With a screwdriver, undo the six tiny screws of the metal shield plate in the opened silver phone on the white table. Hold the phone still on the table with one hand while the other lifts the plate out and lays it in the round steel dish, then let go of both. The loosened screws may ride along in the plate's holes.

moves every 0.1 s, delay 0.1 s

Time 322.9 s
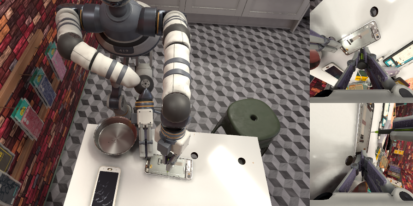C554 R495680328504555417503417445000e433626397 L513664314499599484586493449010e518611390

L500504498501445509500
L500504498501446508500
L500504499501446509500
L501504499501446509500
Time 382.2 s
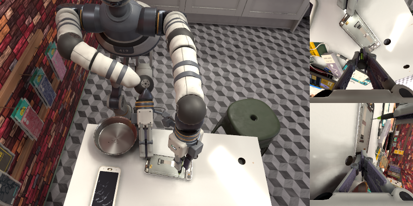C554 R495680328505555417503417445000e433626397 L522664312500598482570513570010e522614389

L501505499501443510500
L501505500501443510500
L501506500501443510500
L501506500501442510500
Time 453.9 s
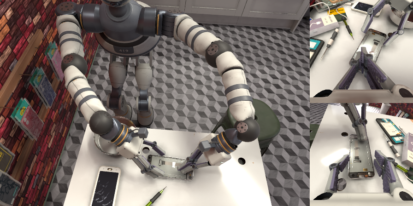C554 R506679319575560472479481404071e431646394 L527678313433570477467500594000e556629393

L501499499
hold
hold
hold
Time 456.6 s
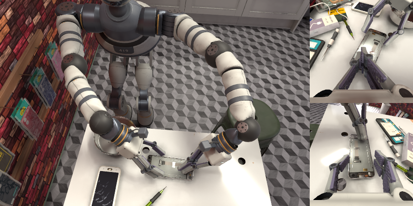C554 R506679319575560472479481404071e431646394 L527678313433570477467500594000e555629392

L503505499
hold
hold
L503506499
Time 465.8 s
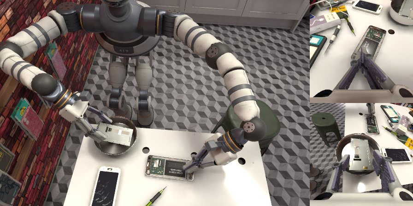C554 R459670345569568474482481403064e371642405 L532678314433570477467500594000e556631392

L501504499
hold
hold
R500502500
R501503500
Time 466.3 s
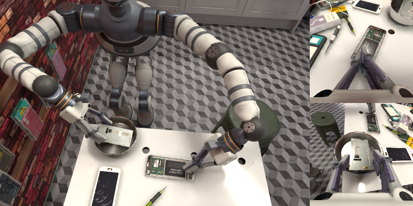C554 R459672345569568474482481403064e370643405 L532678313433570477467500594000e556631392

R500504500
R501503499
R501504499
hold
L501505499
hold
R501504499
hold
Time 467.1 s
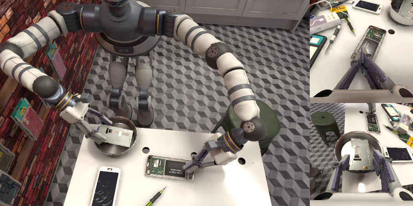C554 R459672345569567474482481404063e370643405 L532678314433570477467500594000e556631392

hold
R501502499500501498500
R500501499500501496500
R500501499500500495500
R500501499500500495500
R501502499
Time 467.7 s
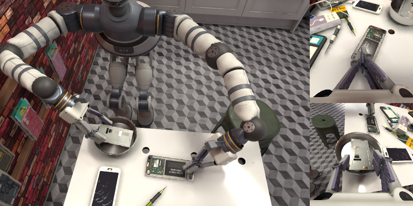C554 R459672345572564473481481404063e369645406 L532678314433570477467500594000e556631392

R501503499
hold
R501503499500500499510
R501503499501500499507
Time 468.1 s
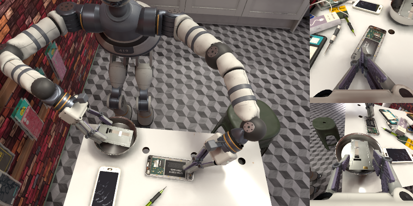C554 R459672345574562473480481404063e368646407 L532678314433570477467500594000e556631392

R501503499501500500500
hold
hold
L501504499
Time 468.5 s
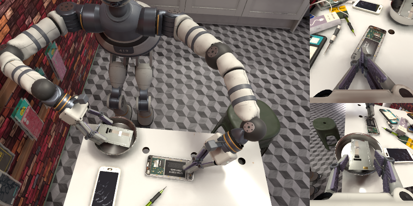C554 R459673345574562473480482404070e368647406 L532678313433570477467500594000e556631392

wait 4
R501500499501500502500
R501499499502501505507
R503498499504501509500
R504498499506501513500
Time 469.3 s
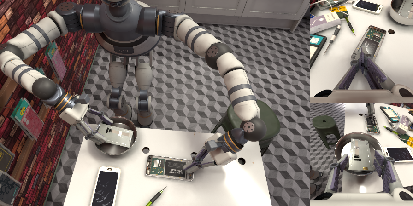C554 R459673345571566474481483403070e369645406 L532678313433570477467500594000e556631392

R506499498507500516500
R506500498508501517500 L501505499
R507502498508501517500
R508503498508501518500
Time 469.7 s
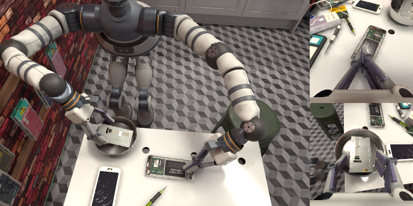C554 R461672344555582481483489402077e379637400 L532678313433570477467500594000e556631392

R508504497507501518500
R508503497507501518500
R508503498507501517500 L501504499
R508503498507501517500
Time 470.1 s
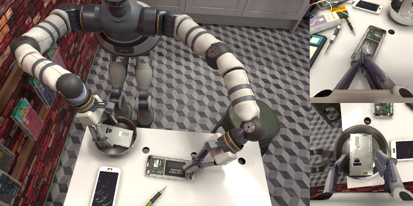C554 R464673343533594491484496401077e395629395 L532678313433570477467500594000e556631392

R507503497507501517500
R507504497507501517500
R506504498506501514500
R505504499504500510500
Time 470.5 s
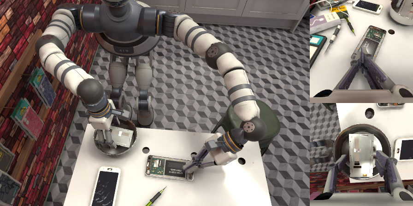C554 R467675343510599501483503402077e416626394 L532678313433570477467500594000e556630392

R503504499502500506500
hold
R501502499
hold
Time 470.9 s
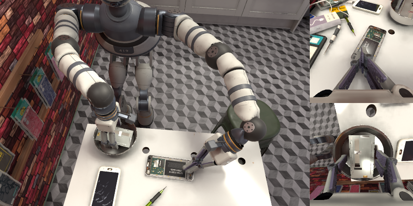C554 R468675343503600504482504402077e428627395 L532678313433570477467500594000e556630392

R500501499
hold
hold
R500501499500500500483
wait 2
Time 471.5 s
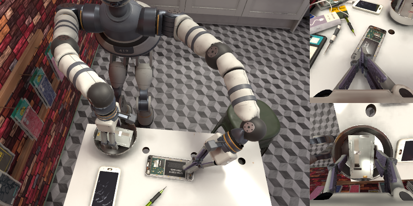C554 R468676343503600504482504402077e428628395 L532678313433570477467500594000e556631392

hold
hold
hold
R501500499500500500495
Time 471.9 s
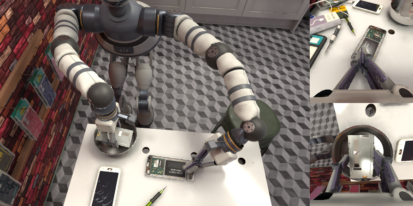C554 R468676343503600503482504402064e428628395 L532678313433570477467500594000e556631392

hold
hold
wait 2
R501498500
R502496499
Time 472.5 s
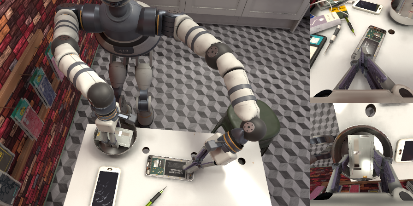C554 R468676342503600503482504402064e428628395 L532678313433570477467500594000e556631392

R502496499499500496500
R501497499497500492500
R500498499496500490500
R500499500496500489500
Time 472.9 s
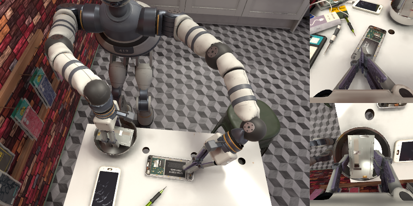C554 R468674342509600500482502402064e423626395 L532678313433570477467500594000e556631392

R500500500498500492500
R499500500499500496500
L501505500
hold
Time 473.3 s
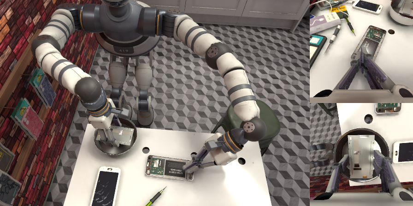C554 R468674342518598497483500402064e413626394 L532678313433570477467500594000e556631392

hold
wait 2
R501500499
hold
R501500499
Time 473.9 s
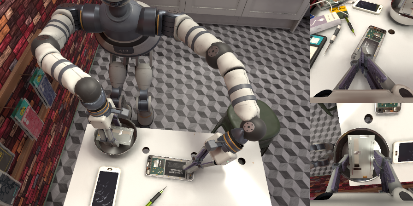C554 R468674342518598497483500402064e413626394 L532678314433570476467500594000e556630393

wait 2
R501501499
R502502499
hold
R501503500
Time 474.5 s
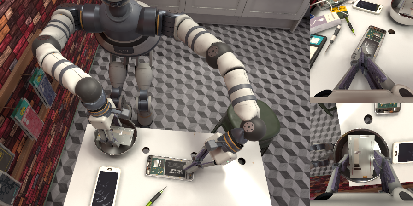C554 R469674342518598497483500402064e414627394 L532678314433570476467500594000e556630393

R500503500
R500503499
R501502499
hold
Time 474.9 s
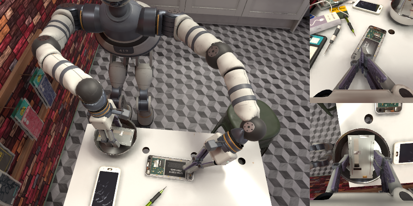C554 R469675342518598497483500402064e413627394 L532678314433570476467500594000e556630393

hold
R500502499
R500503499
hold
